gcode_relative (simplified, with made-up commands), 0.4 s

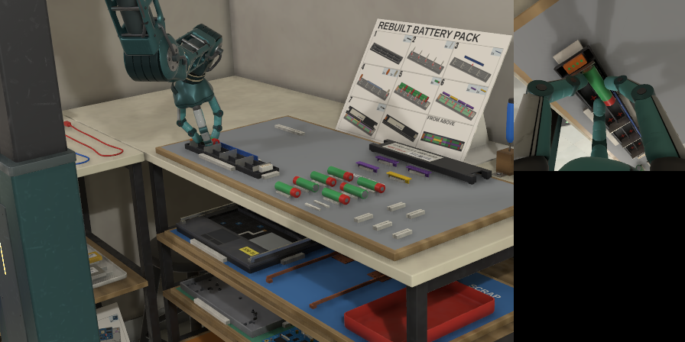R 424 294 48, 24 -1 -97, 48 -87 13, 30, tips 0 -27 153, 14 8 155, -24 14 153. Base. Camera -549 -1343 594, 53 79 -32, 81 -58 -6

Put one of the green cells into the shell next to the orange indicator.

G91 G1 X0.0 Y0.0 Z0.0 A0.0 B0.0 C0.0 S33.0
M100 (thumb) 0.0 -1.2 0.3
M100 (index) 11.2 6.1 4.8
M100 (middle) -2.4 0.2 0.4
